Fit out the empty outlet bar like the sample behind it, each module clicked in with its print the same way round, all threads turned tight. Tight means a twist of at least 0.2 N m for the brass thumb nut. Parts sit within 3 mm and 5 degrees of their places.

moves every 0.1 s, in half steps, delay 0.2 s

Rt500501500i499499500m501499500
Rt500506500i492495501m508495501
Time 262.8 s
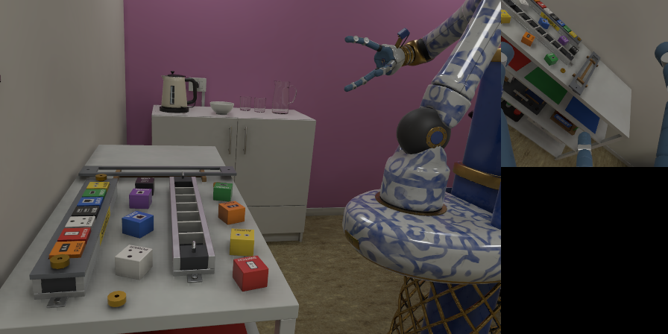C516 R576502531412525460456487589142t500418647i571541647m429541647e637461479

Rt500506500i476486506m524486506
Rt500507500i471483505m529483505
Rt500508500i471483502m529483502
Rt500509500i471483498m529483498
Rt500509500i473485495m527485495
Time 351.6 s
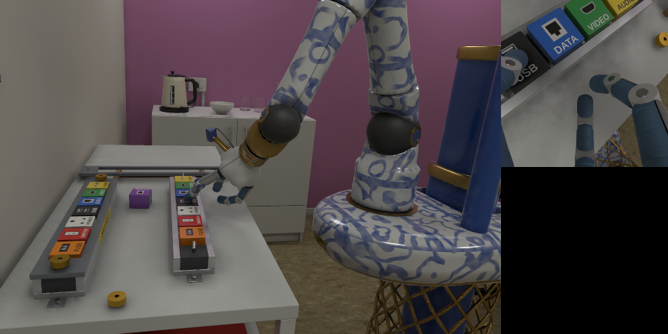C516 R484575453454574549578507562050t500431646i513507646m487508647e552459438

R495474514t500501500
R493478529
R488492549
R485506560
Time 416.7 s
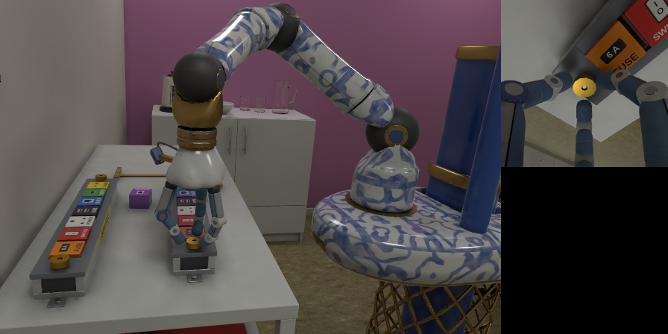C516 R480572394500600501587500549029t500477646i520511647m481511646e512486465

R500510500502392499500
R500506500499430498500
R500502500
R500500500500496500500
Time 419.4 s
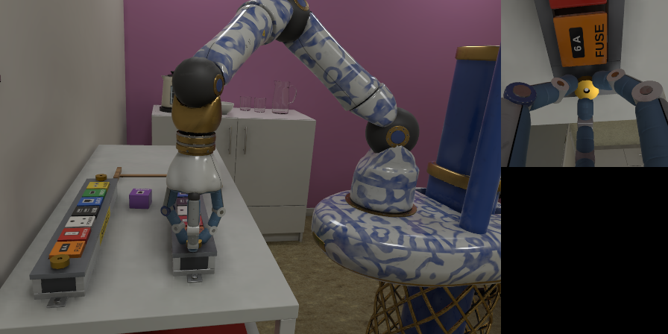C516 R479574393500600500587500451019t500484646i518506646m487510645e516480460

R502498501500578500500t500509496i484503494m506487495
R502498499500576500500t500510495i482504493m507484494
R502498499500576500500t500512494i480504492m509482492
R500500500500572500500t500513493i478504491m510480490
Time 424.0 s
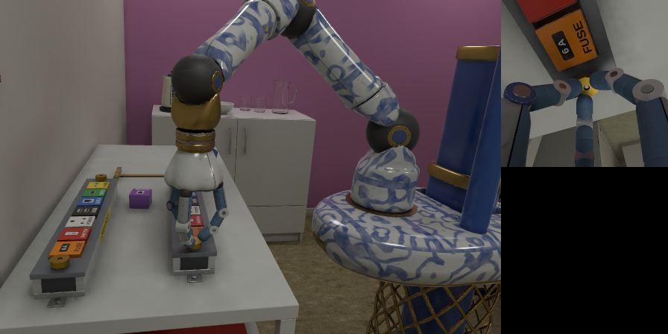C516 R479573393500600500574500432012t500488642i517505644m489507643e518478458

R499508504500536500500i478493488m516490489
R499508504500534500500t500509495i477493487m517489488
R501508504500534500500i475493486m518488487
R501508504500536500500t500510494i474493485m518487486
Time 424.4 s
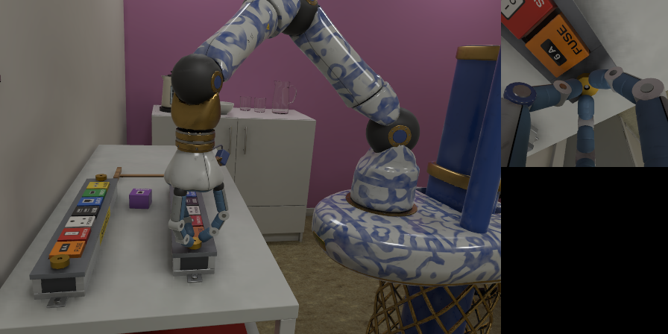C516 R479573394500600500555500416013t500489642i518503644m490508643e519476457

R501508504502536499500t500511494i473493485m519486486
R501506504502534499500i472493484m519485485
R501506504500532500500t500512493i471494483m520483484
R503506503500522500500t500513492i470493482m520482483
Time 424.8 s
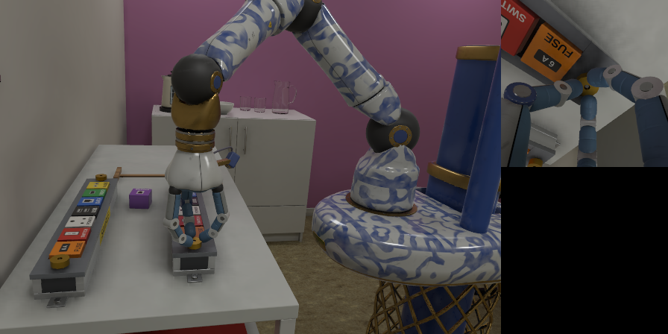C516 R479573394500600500533500406013t500489642i519500644m491511643e521475455

Ri469493481m520481482
Rt500514491i468493480m521481481
hold
Ri469492480
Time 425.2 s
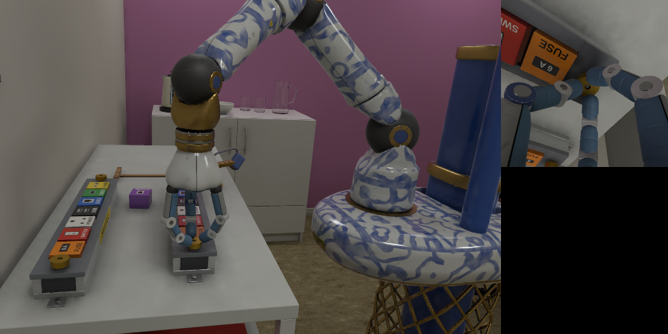C516 R479573394500600500522500402014t500489642i520499644m492512643e522474454

R503504503t500508495i474495486m514485488
R505500503t500497502i488502497m501493498
R505496503t500489505i499509502m490499503
R504492501t500487505i502511503m488500504
R500492500t500488504i504512503m489502503
R501492498t500496501i502507502m494501502
R502490499i500503500m498500500
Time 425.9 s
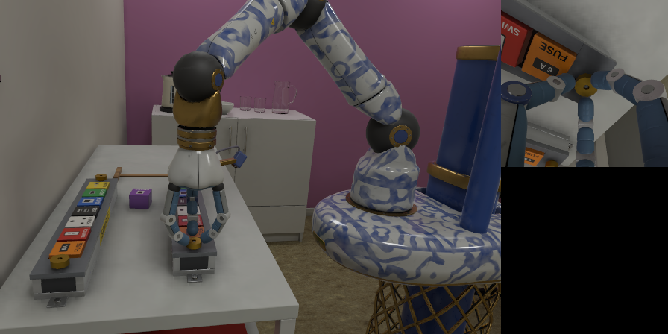C516 R479572394500600500521500402026t500478646i519508646m483511646e522474454

R502490499t500501500m500499500
Ri500499500
hold
hold
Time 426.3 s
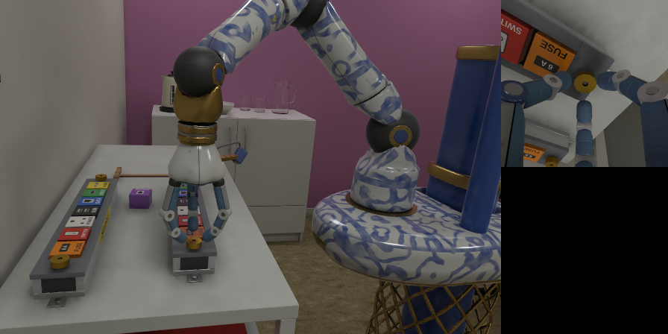C516 R480570394500600500521500402031t500476647i520512646m479512647e523473455

R500508500
R500516500499494498500
R499512498499458498500
R500502500500420500500
R500498500500402500500
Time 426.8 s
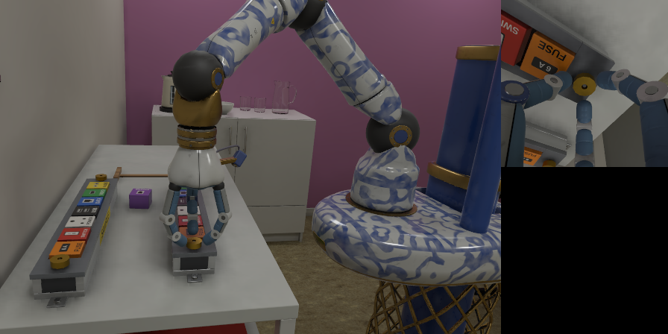C516 R480572394501600500526500403031t500477647i520511647m480511647e522474454

R500500500502398499500
R500502500502396499500e477526523
R500502500500396500500
R498506501500398500500
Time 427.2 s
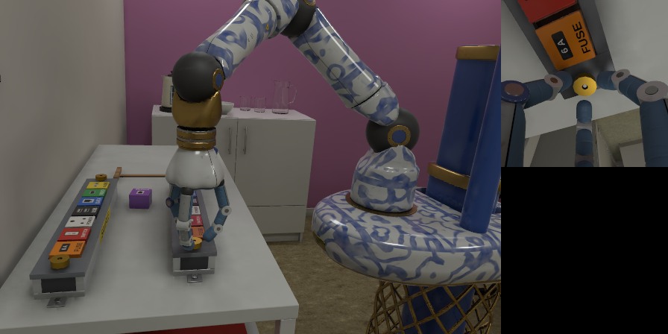C516 R480572394500600501583500444031t500477647i520511647m480511647e519477458

R500510500500404500500
R500508500500440500500
R500502500500476500500
hold
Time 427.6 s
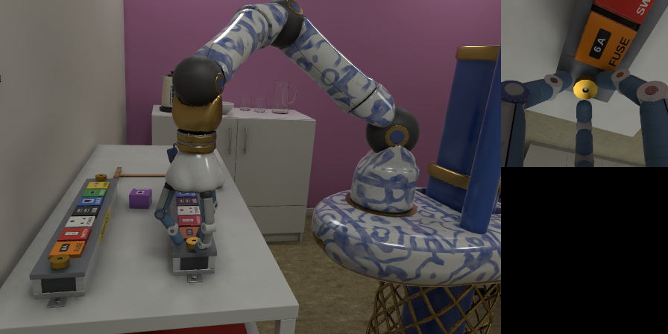C516 R480574393500600500599500510031t500477647i520511647m480511647e514483462

hold
R500502500500504500500t500504500i497499500m503499500
R498502499500506500500t500506500i495498500m505497500
R498500499500506500500t500506500i495497500m505497500
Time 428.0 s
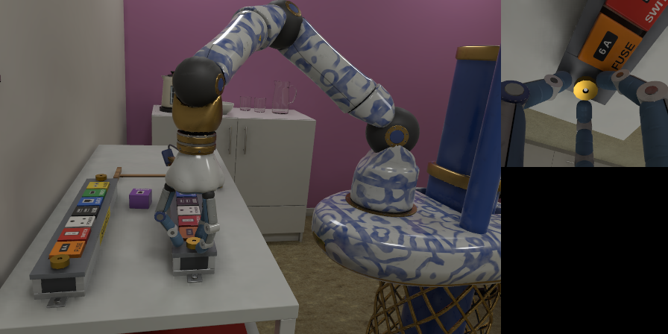C516 R480574394500600500599500515030t500477647i520511647m480511647e513483463

R500500500500508500500t500506500i499499500m505497500
R500500500500518500500t500501499i498498499m502499499
R500500500500526500500t500511494i485491492m514492492
R500500500500532500500t500519489i475486484m523486484
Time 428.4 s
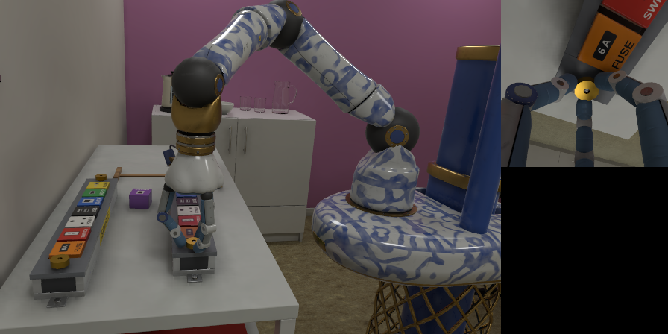C516 R479574393500600500600500509022t500483648i518510648m484509648e513483462

R500498500500534500500t500519489i473487483m524485484
R500498500500534500500t500518490m522485485
R500498500498534501500i473490485
R500498500498534501500t500519490i471491483m523482483
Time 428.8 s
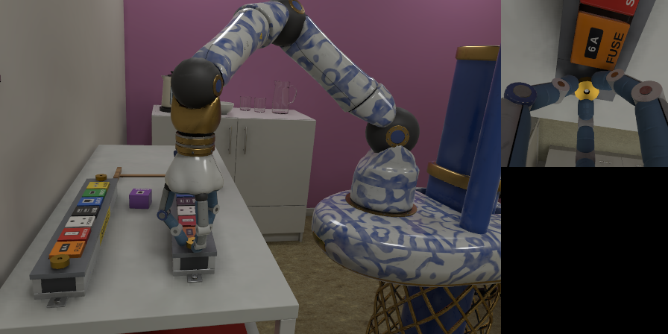C516 R479574393500600501599500486018t500485646i518507646m486510646e514482461

R500498500500534500500t500521488i467490480m525479480
R500498500500534500500t500523487i465490477m527476477e503496497
R500498500500534500500t500524485i463491475m527474475
R500498500500534500500i462493475m526473475
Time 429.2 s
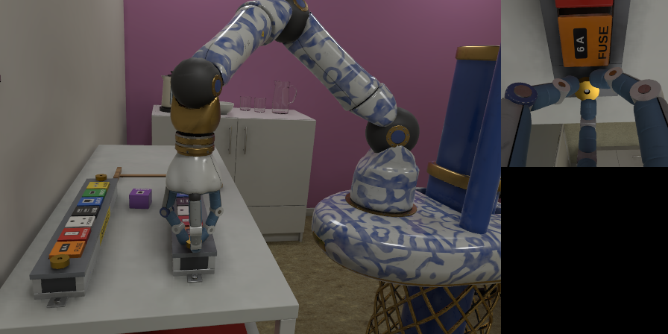C516 R479574394500600500593500462018t500485645i518504646m488513646e516480460

R500498500500532500500i462495475m525471475
R500496500500524500500
R500496500500518500500t501523486i461497476m524469475
R500498500500514500500
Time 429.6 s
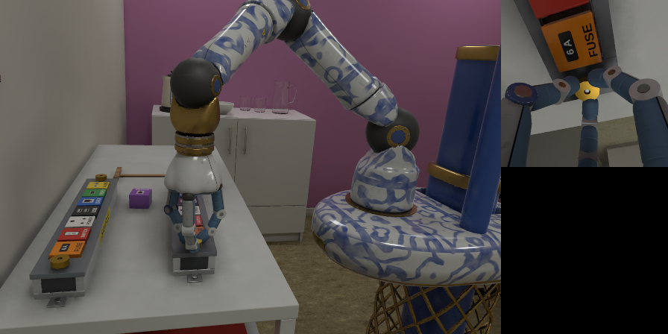C516 R479574394501600500582499442017t500486645i518502646m489514646e517479459

R500498500500512500500t501523486i460498476m523468475
R500498500500512500500t501523486i460499476m523467475
R500498500500512500500t501523486i459500475m523467474
R500498500500512500500t501523486i459501475m522466474
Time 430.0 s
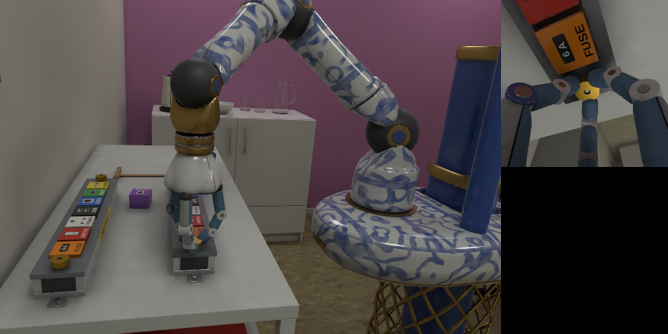C516 R479574394501600500576500435017t500486645i518503646m489514646e517479458

R500498500501514502500t501523486
R500498500501514502500t502523486i459501475m522465474
R500500500500496500500t502523486i459502475
R500500500499492498500t502523486m522465473
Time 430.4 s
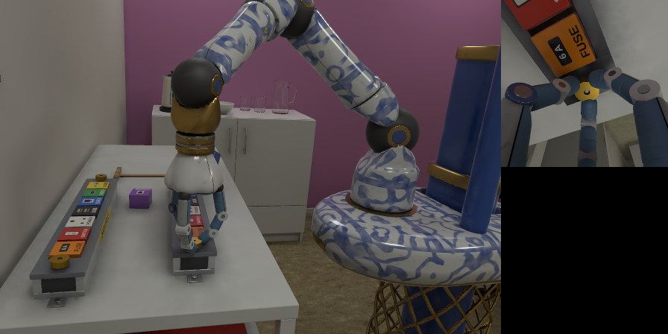C516 R479574394500600500571500429017t500486645i518504646m488513646e518478458

Rt502523486i459502475m523465473
Rt502523486
Rt502523486m524465472
R498496499t501516492i471497484m522477482
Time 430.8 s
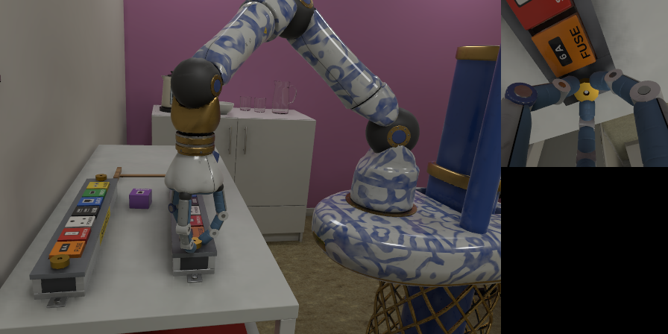C516 R479574394501600500573499432017t500486645i516505646m486512646e518478458

R498484501500500500500t500504499i493500498m505494498
R500470508500496500500t500499500i501500500m500501500
R501458527501484502500t500499499i501501499m499500499
R503464549500468500500t500496500i503501500m497502500
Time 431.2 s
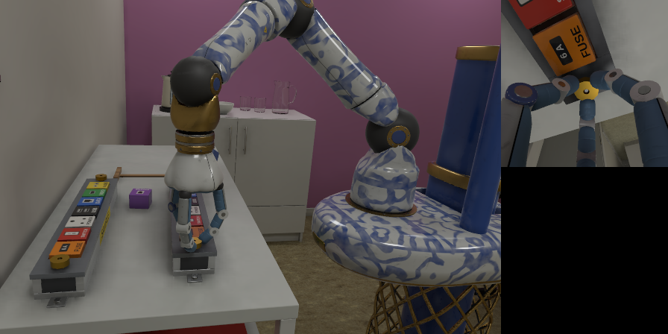C516 R479573394501600500574499433019t500485646i517506646m485513647e518478458

R503482572502452499500t500494501i503503501m496501501
R502494591502438499500t500495501i502504501m497499500
R505500602501430498500t500496501m498499500
R504502609501424498500e524502589
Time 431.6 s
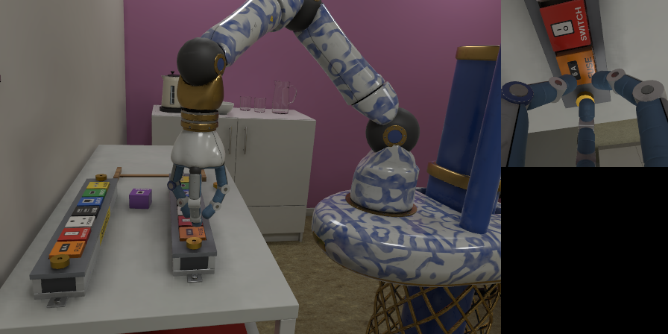C516 R479567406500600500589500455024t500481646i518507646m483513647e522474466

R505502611501422498500i500502500e527506592
R504500609502424499500e532510589
R504500609502422499500i500501500m499499500
R505500611501422498500
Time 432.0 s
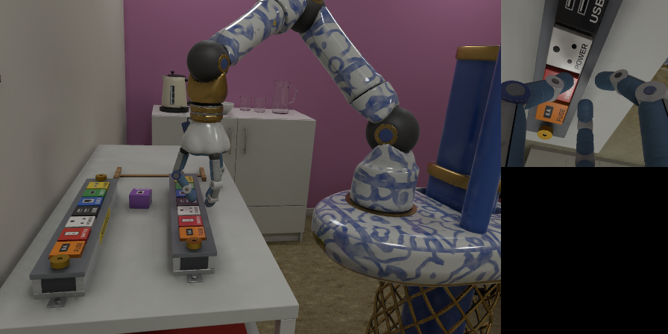C516 R480567429500600500600500508027t500479646i519511646m482512646e528473484

R504500609501422498500
R505500611501422498500
R503500609499422498500
R504500609499424498500
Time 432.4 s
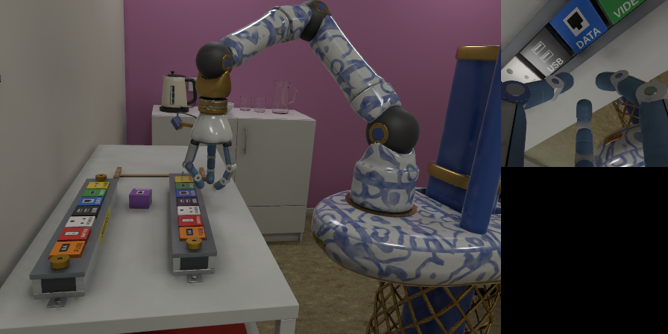C516 R481567452500600500580500560027t500478646i519511646m481511646e536477503

R504500609501424498500
R504500609502422499500
R503500609502422499500e543550561
R505502602501428498500
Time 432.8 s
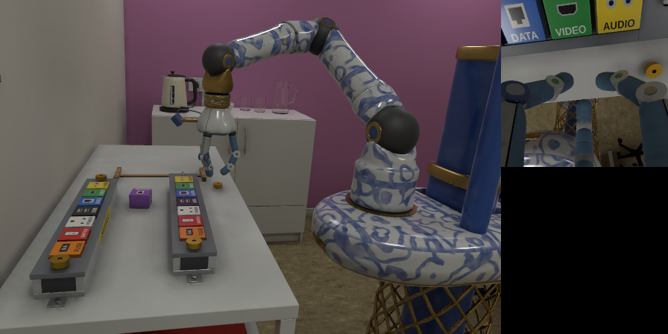C516 R481567475500600499535501593027t500478646i519511646m481511646e545485519

R503508588501438498500
R502516568502450499500
R502532545502466499500
R500540525502480499500
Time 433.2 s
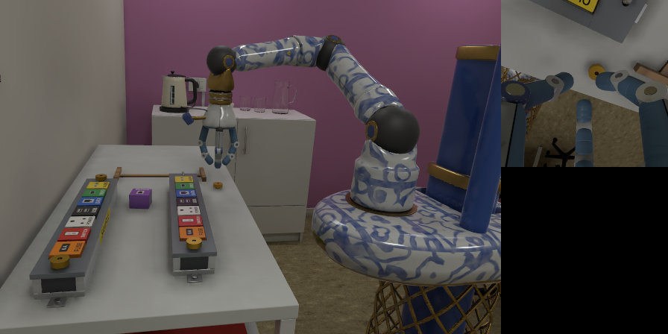C516 R482568495500600499487501599027t500478646i519511646m481511646e554495530

R499534511
R499522502
R500510500
hold
